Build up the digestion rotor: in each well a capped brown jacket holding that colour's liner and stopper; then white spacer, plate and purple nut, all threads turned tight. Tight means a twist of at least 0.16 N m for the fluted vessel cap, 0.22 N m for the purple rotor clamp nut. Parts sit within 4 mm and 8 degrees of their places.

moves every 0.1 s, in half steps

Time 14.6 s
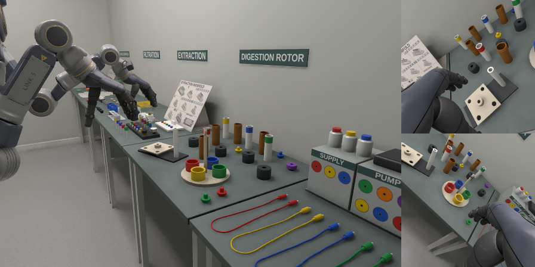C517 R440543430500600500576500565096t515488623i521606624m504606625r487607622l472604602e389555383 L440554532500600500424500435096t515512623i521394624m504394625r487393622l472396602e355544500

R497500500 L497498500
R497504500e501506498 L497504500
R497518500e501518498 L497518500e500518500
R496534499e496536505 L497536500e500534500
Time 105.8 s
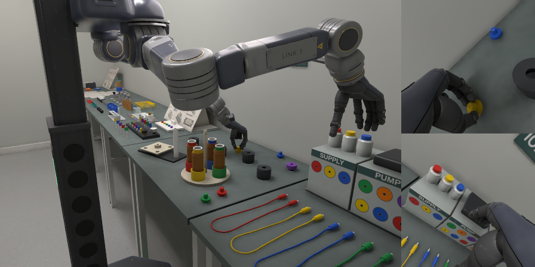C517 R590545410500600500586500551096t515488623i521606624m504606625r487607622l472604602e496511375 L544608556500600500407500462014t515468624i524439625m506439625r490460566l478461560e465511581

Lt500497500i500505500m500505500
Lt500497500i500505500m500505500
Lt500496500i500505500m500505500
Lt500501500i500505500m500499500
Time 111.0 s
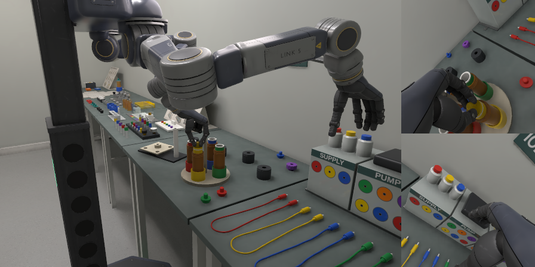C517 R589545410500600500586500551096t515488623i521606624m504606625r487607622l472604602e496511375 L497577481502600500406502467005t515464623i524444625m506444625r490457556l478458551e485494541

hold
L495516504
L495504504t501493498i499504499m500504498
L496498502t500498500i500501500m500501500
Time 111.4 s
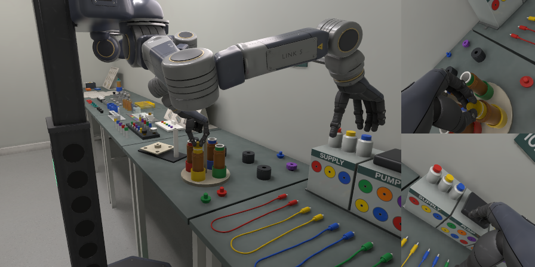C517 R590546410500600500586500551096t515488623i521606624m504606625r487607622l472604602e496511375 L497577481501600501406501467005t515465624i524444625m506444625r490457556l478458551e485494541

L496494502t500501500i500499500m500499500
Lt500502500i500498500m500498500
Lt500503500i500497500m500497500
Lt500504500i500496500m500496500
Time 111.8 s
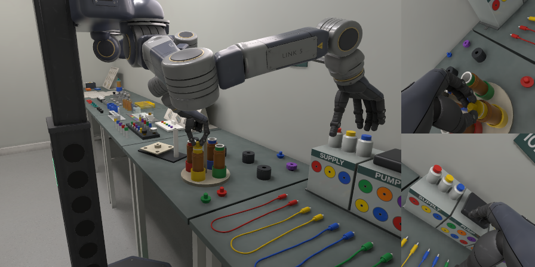C517 R590545410500600500586500551096t515488623i521606624m504606625r487607622l472604602e496511375 L497577481501600501406501467010t515467624i524442625m506442625r490457556l478458551e485494541

Lt500505500i500493500m500492500r500502504l501502503
Li500494500r500501503l500501503
Lr500502506l500502505
L497494500i500498500l500501503
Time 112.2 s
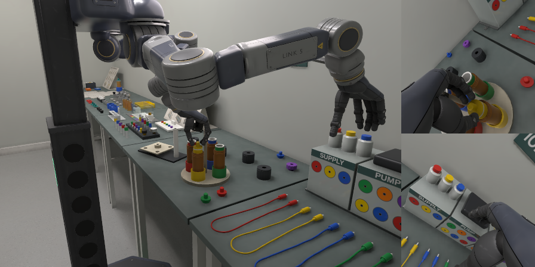C517 R590545410500600500586500551096t515488623i521606624m504606625r487607622l472604602e496511375 L497577481501600501406501467022t515472624i524435625m506434625r490459561l478460555e485494541

L497472500r500500504
L496444502r500500502l501500502e496462509
L494418511r500500502e492448521
L492406527r500500502e484442541
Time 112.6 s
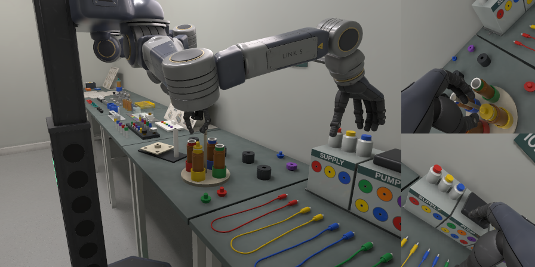C517 R590545410500600500586500551096t515488623i521606624m504606625r487607622l472604602e496511375 L497563482501600501406502467023t515472624i524434625m506434625r490459564l479461558e484487544

L488420556r500500502l500500502e475442563
L480444583
L478466599500498500500r500501501
L476482605e443474605
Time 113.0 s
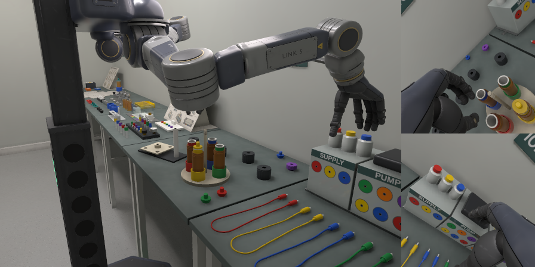C517 R590545411500600500586500551096t515488623i521606624m504606625r487607622l472604602e496511375 L493552501502600500406502466023t515472624i524434625m506434625r490460566l478461560e476477562

L476488607e428472606
L476490607e413474605
L475492606502498501500e401498608
L475492606e381516611
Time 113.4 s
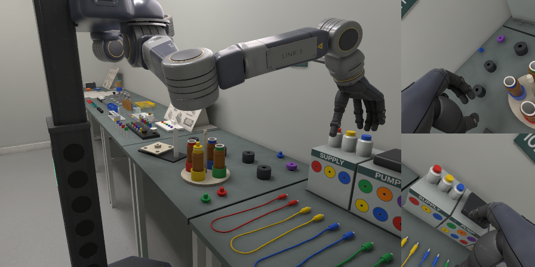C517 R590545410500600500586500551096t515488623i521606624m504606625r487607622l472604602e496511375 L488550524501600501406501466023t515472624i524434625m506434625r490460566l478461560e457473585

L476492607499498502500e358528601
L476490607e340548589
L476490607e328558568
L476490607e323560542
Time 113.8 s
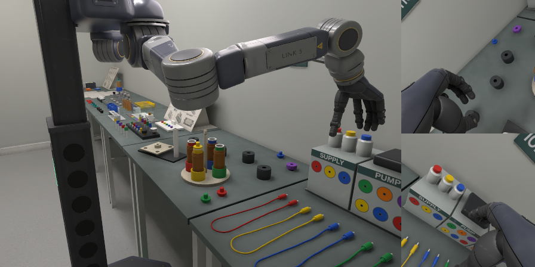C517 R590545411500600500586500551096t515488623i521606624m504606625r487607622l472604602e496511375 L483548547501600500406501465023t515472624i524434625m506434625r490460566l478461560e423482604

L475490609501498498500e329538511
L475490609e342514486
L476492607500498500500e366500471
L478492609e387496464
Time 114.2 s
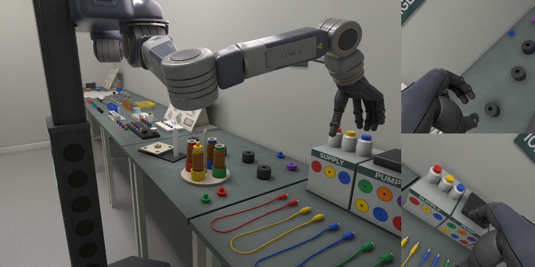C517 R589545410500600500586500551096t515488623i521606624m504606625r487607622l472604602e496511375 L479546570501600500407501464023t515472624i524434625m506434625r490460566l478461560e389487603

L477490610
L475490609
L475496606
L476504605502498501500e464512481
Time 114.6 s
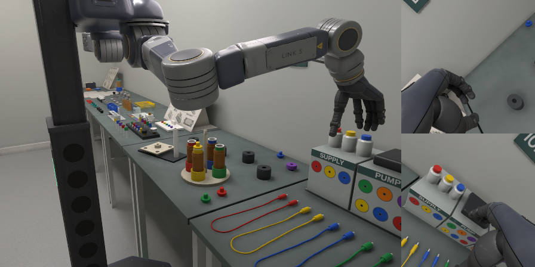C517 R590545410500600500586500551096t515488623i521606624m504606625r487607622l472604602e496511375 L474545594501600500407501464023t515472624i524434625m506434625r490460566l478461560e371488595

L477518603e477514487
L478530599e483524492
L482534577500500500500
L487532550
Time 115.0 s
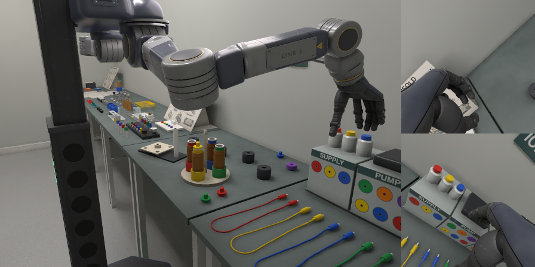C517 R590545411500600500586500551096t515488623i521606624m504606625r487607622l472604602e496511375 L470550612500600500407500463023t515472624i524434625m506434625r490460566l478461560e367493593

L493520525
L497506508
hold
hold
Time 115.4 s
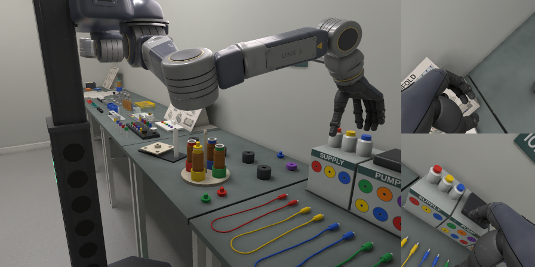C517 R590545411500600500586500551096t515488623i521606624m504606625r487607622l472604602e496511375 L469553615500600500407500463023t515472624i524434625m506434625r490460566l478461560e367495593

hold
hold
B500504500
B501516499
B501532498
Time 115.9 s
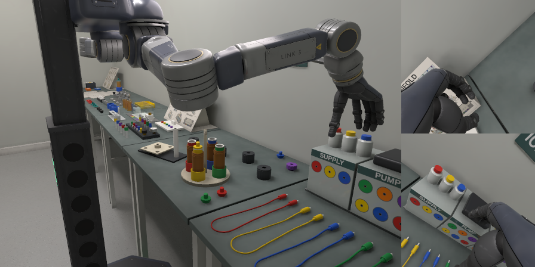C517 R589546412500600500586500550096t515488623i521606624m504606625r487607622l472604602e495511377 L469552616500600501407500463023t515472624i524434625m506434625r490460566l478461560e366495596

B502544497
B502548497
B502543498
B501530499
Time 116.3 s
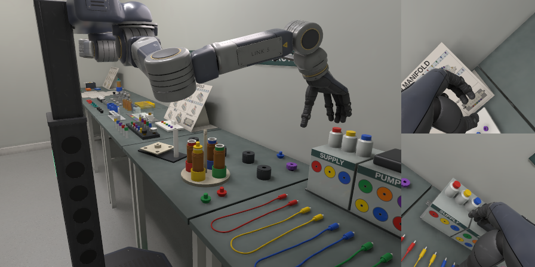C517 R578544430500600499587500550096t515488623i521606624m504606625r487607622l472604602e485511393 L459554636501600499407500464023t515472624i524434625m506434625r490460566l478461560e358495613

B501513499
hold
hold
hold
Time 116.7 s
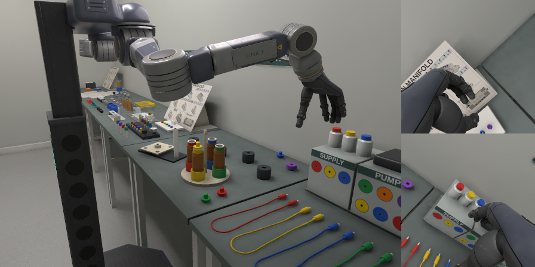C517 R578546430500600500587500549096t515488623i521606624m504606625r487607622l472604602e483512396 L460552636500600500407500464023t515472624i524434625m506434625r490460566l478461560e357495616

hold
hold
hold
hold
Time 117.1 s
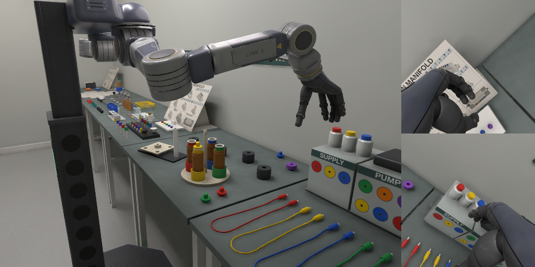C517 R577545432500600500587500550096t515488623i521606624m504606625r487607622l472604602e483511396 L459553637500600500407500464023t515472624i524434625m506434625r490460566l478461560e357495616

hold
hold
hold
Rr500499500
